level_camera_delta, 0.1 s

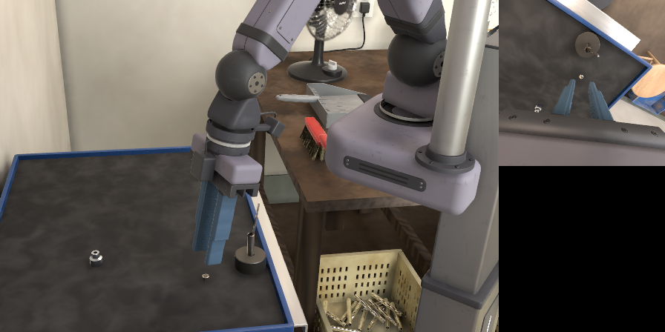R -48 575 834, -17 98 -11, 51 -1 -86, 30. Camera 634, 1 46 89, 100 -3 0

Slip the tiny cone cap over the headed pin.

R498502500
